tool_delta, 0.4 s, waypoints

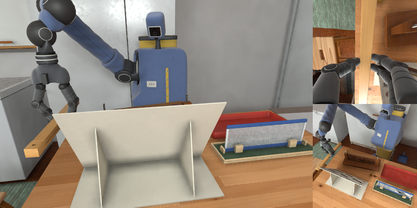R -343 249 610, -1 100 1, 99 1 12, 26, tips 0 -23 176, 15 25 178, -15 25 178. Base. Camera 1283, -1 33 94, 100 2 0

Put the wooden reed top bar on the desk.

R500502597499499500485t500526489i500480492m500480492 B500500500
